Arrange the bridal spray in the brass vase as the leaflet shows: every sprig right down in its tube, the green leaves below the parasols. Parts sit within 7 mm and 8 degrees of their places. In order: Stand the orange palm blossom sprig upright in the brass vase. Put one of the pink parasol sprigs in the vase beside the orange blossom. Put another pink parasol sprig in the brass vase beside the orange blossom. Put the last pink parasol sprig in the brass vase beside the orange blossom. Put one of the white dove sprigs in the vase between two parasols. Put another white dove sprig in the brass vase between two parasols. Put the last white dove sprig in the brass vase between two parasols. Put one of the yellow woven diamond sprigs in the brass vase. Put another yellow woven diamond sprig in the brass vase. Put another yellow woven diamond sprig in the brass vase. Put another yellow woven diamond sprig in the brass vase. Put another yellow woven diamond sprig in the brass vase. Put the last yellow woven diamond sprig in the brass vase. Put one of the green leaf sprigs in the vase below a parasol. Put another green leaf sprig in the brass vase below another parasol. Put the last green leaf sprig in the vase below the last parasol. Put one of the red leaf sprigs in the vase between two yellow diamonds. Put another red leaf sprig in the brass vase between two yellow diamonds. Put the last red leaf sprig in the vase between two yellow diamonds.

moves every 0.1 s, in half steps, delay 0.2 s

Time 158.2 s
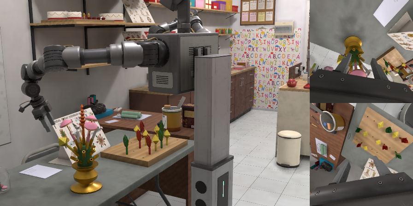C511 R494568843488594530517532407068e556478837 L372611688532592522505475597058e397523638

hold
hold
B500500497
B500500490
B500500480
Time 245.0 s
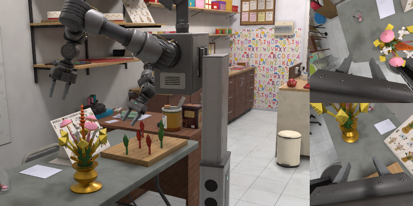C511 R460622751448580469431482570065e497540834 L389568658467594494580531552051e426480607

R483538603516486469500e498464504
R479538596515486470500e480470491
R479540586514488473500e472486484
R484540564511490478500e476510483
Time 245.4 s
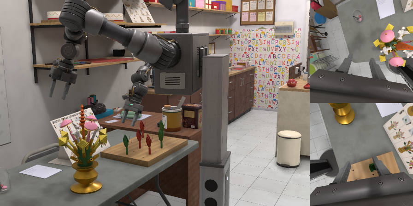C511 R458631774469591474421490560065e503532840 L389568657467594494580531552051e426480607

R490538539508492484500e482526484
R495526517504496489500e488520489
R498512504e492506493
R500502500
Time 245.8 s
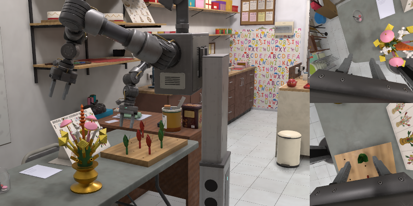C511 R454639788486597479416500554065e499533837 L389568657467594494580531552051e426479607

hold
hold
R500518497500500503500
R501538494498500504500
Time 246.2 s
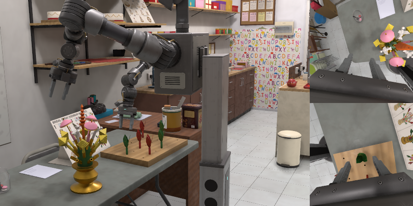C511 R454640789488597480415501553065e497534836 L389568657467594494580531552051e426479607

R502554493
R502558496
R502552499
R500538500
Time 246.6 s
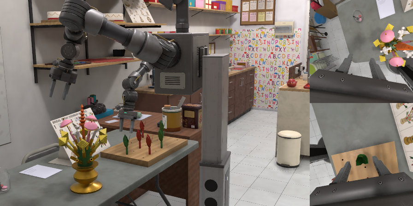C511 R454647788487597479415500553065e498539835 L389568657467594494580531552051e426479607

R500528500
R502520499e495510494
R502510499
hold
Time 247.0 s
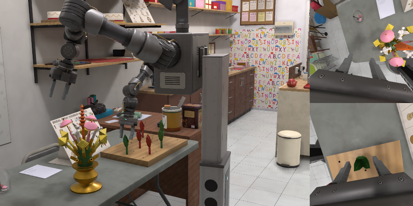C511 R454656788487597479415500553065e497546833 L389568657467594494580531552051e426479607

hold
R500500500498500501460
R500500500498500501460
R500500500500500500460
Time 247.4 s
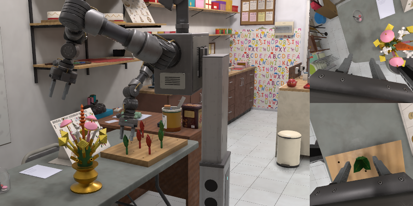C511 R454658788487597479415500553065e496546832 L389568657467594494580531552051e426480607

R500500500500500500460
R500500500500500500460
R500500500500500500490
R500500500500500500490
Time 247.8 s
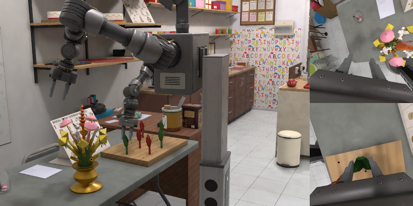C511 R454658788486597478415500553042e497547832 L389568657467594494580531552051e426480607

R500500500500500500490
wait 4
R500484500
R500466500
R500444500
R500430497497496502500
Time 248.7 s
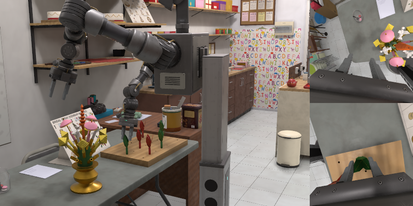C511 R454657788486597478415500553042e497546833 L389568657467594494580531552051e426480607

R495414491488488507500e522444528
R492406483480480511500
R487410474476478514500
R484422467475478517500
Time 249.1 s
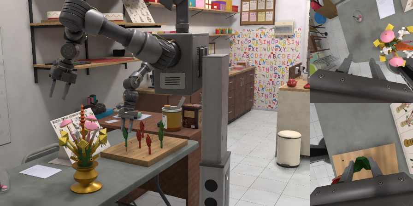C511 R454643787485596475413499550042e500537837 L389568657467594494580531552051e426479607

R477434462475478520500
R472444456476478521500
R471454451477480523500e509498505
R470462447477480523500
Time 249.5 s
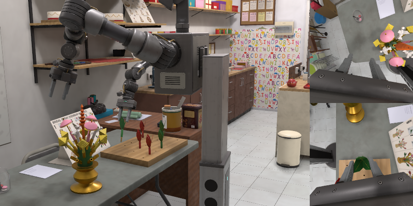C511 R450625781479587456407495536042e507530842 L389568657467594494580531552051e426479607

R469472445477480523500
R466478445476480521500
R465486443476480521500
R468492441476480521500
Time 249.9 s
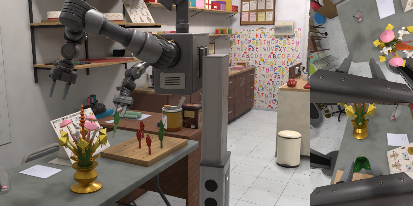C511 R444617770473575439404484523042e507532842 L389568657467594494580531552051e426480607

R469498438476480521500
R470506437475480520500e467544468
R471514431475480520500
R471524426477480519500
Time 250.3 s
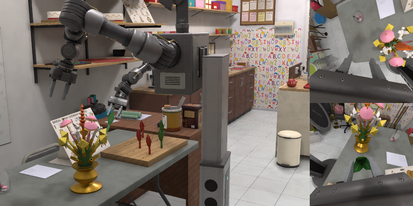C511 R437615757473559424405472512042e502540838 L389568657467594494580531552051e426480607

R474534426481486515500
R475540430486492511500
R481538444492496506500
R485530456
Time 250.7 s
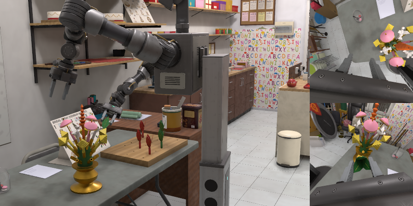C511 R431620742479542412408461504042e494552828 L389568657467594494580531552051e426479607

R489522470
R494516479
R497510490
R499504496
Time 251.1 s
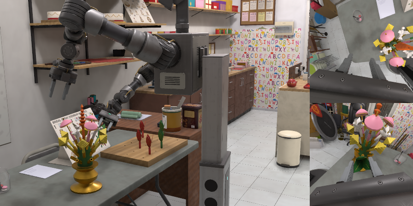C511 R427627732479538410409459504042e489560819 L389568657467594494580531552051e426480607

hold
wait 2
R500500500
R500504497498500501500
R499506493
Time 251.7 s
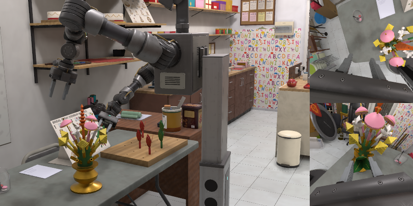C511 R427628731479539410409459504042e488561818 L389568657467594494580531552051e426480607

R498506491
R498504491
R498506491
R497506492
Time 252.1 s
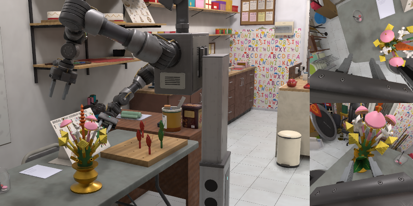C511 R426629729479538410409459504042e488562817 L389568657467594494580531552051e426480607

R497506492
R498506491
R497506490
R498506491
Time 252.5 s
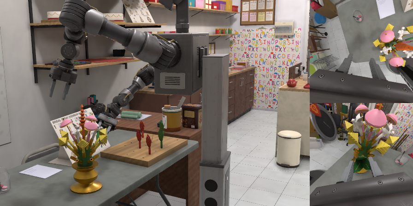C511 R426630728479538410409459504042e487563815 L389568657467594494580531552051e426480607

R497506492
R497506492
R497506492
R498506491
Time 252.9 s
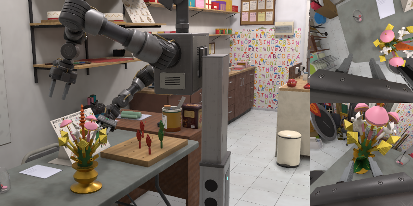C511 R425632726479538410409459504042e486564813 L389568657467594494580531552051e426480607

R498504491
R497504492
R497506492
R497506492
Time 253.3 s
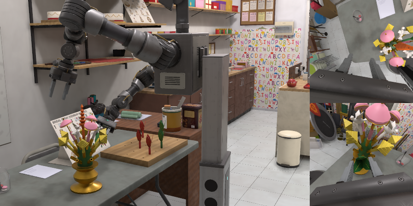C511 R424633724479538410409459504042e486565811 L389568657467594494580531552051e426480607

R498506491
R499504493
R499502496
hold
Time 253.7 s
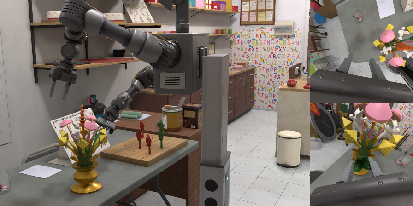C511 R424634723479538410409459504042e485567809 L389568657467594494580531552051e426480607

hold
R499500498
hold
hold
hold
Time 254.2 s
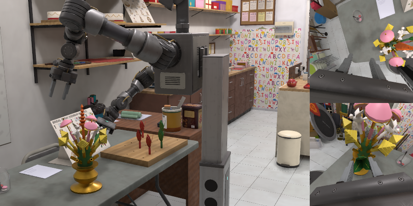C511 R424634723479538410409459504042e485567809 L389568657467594494580531552051e426480607

R500500500
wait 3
R500500500500500500515
hold
hold
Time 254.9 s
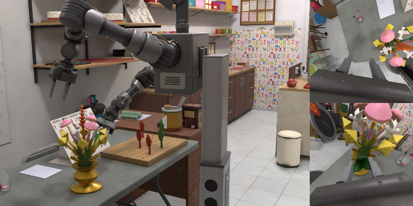C511 R424634723479538410409459504042e485567809 L389568657467594494580531552051e426480607

hold
hold
R502494506
R508488517
R513476533
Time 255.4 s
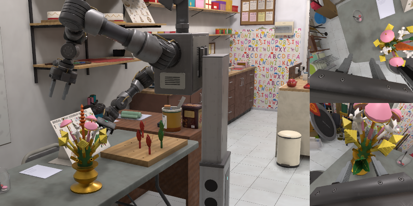C511 R423634723479538410409459504057e485567809 L389568657467594494580531552051e426480607

R517466548
R527456560
R540454570502502499503
R557458578504504499500
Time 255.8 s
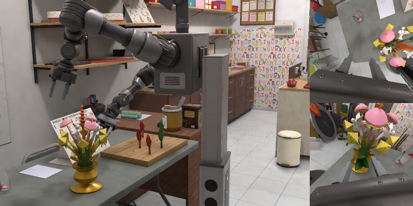C511 R426629729479538410409459504057e488563816 L389568657467594494580531552051e426480607

R571468574508506497506e567452577
R583476572511508494500e574450574
R588482568511510491500e581456566
R590488569514510489500e583454559
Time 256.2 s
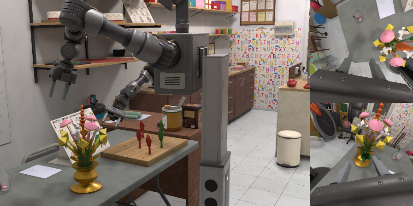C511 R437621744476541412409459506063e500553832 L389568657467594494580531552051e426480607

R589492567517508489500e578454550
R590498571518504488500e578454543
R590502571517502486500e570456534
R587508574518496483500e565458527
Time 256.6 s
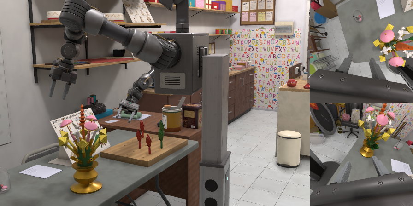C511 R456618759473552419407465509063e517544845 L389568657467594494580531552051e426480607

R587514577518490483500e555462520
R583518582518484483500
R580522585518480483500
R577526587516474485500
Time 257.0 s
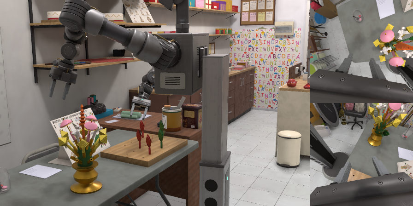C511 R475619774480564426403474503063e532535851 L389568657467594494580531552051e426480607

R574530590516470485500
R569534590514468486500e497500500
R568538592514466486500e490512497
R563542583513466487500
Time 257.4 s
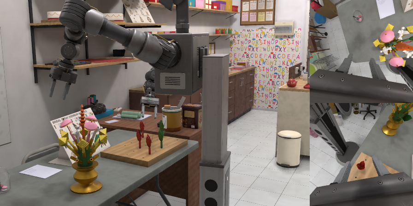C511 R492624792499574433402485484063e538530853 L389568657467594494580531552051e426480607

R556546573513468490500e474514493
R541546554512474493500e474524493
R526548536511482494500e470522491
R512536518508490497500e474518493
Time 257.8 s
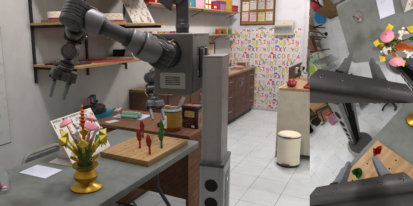C511 R505633809520579442408495461063e535532852 L389568657467594494580531552051e426479607

R505516506
R500504500502498499500
hold
hold
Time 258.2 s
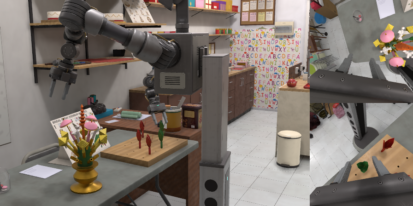C511 R509640814527581448411499454063e532536851 L389568657467594494580531552051e426479607

R501518502
R502538503
R504552502
R501556502
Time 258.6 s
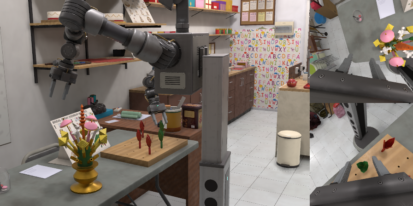C511 R509641814528581448412500453063e530536850 L389568657467594494580531552051e426479607

R501550502
R500540500
R500528500
R500520500
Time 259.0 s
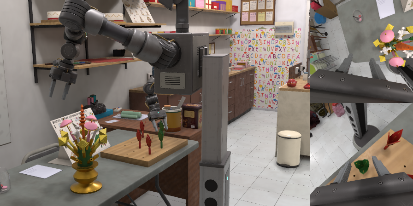C511 R509652814528581448412500453063e526544848 L389568657467594494580531552051e426479607

hold
R500504500
hold
R500500500500500500460
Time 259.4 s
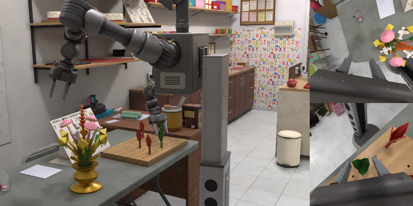C511 R510657815528581448412500453063e525547846 L389568657467594494580531552051e426479607

R500498500500500500460
R500498500500500500460
R500500500500500500460
R500500500500500500490
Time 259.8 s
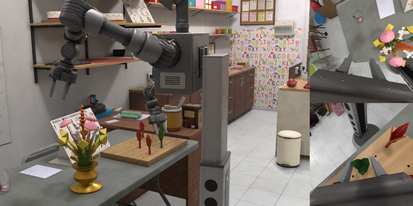C511 R509657815528581448412500453046e525547846 L389568657467594494580531552051e426479607

R502500499500500500490
R502500499500500500490
R500500500
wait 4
R500484500
R500466500
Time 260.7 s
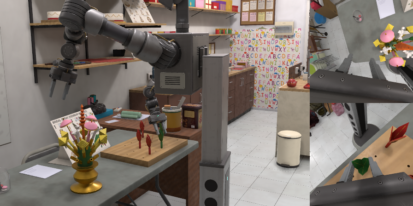C511 R509657815528581448412500453042e525547846 L389568657467594494580531552051e426479607

R500444500
R500426497
R500410487506502495500
R499404473513504490500e517442515
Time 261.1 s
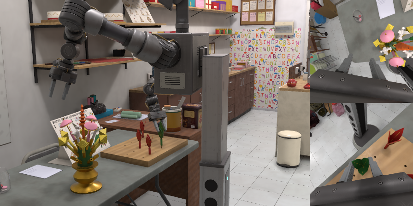C511 R509650815527581448412500453042e528543848 L389568657467594494580531552051e426479608

R494408454520504487500e498446507
R490420436524504486500
R486434424528504483500
R484444416531504481500
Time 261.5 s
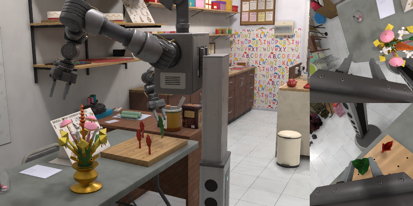C511 R509631809531584455411509456042e532531851 L389568657467594494580531552051e426479608

R481454412532504482500
R481462408533506484500e368488444
R481468405533506484500e358488424
R478472402533506484500e348476399
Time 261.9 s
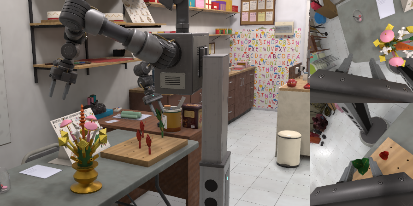C511 R505619792540588473412529463042e516527847 L389568657467594494580531552051e426479608

R476476402533506487500e354476381
R474478403531506488500e369474367
R474484403533504489500e385476352 Le500502500
R471488403534504491500e398484343
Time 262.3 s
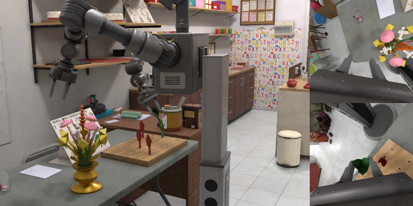C511 R500613772549587493415546475042e484522827 L389568657467594494580531552051e426479608

R471490403534504491500e418476330
R468488405532504492500e439476334
R466494409530502496500
R468496418527502499500
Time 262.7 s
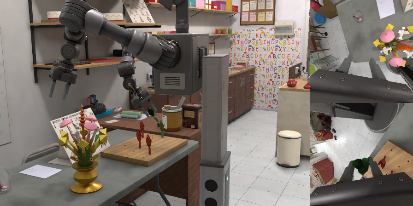C511 R494610752555582512418557491042e463518794 L389568657467594494580531552051e426480607

R473498434522502498500e491494377
R479500451517502499500e497484397
R487500474510500500500e500486439
hold
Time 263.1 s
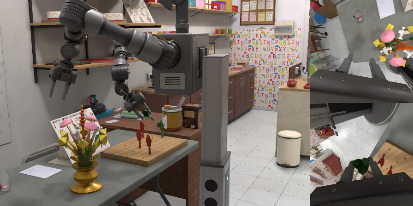C511 R487609734558576528420560504042e456516763 L389568657467594494580531552051e426480607

R501500502
hold
hold
hold
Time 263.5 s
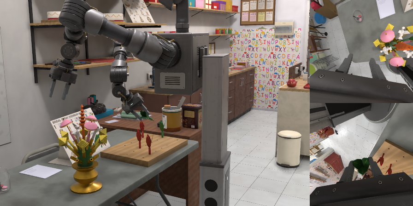C511 R486609731558575531420560507042e456515755 L389568657467594494580531552051e426479608

hold
R500498497
hold
hold
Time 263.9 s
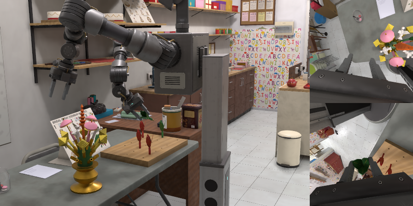C511 R486609731558575531420560507042e456515756 L389568657467594494580531552051e426479608

R501500502
hold
hold
B500500502
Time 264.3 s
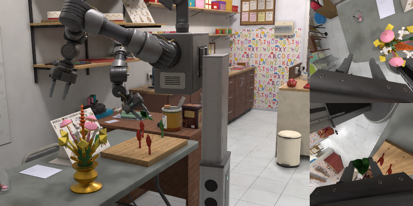C511 R486609731558575531420560507042e456515755 L389568657467594494580531552051e426479607

B500500508
B500500518
B500500528
L501500494 B500500536
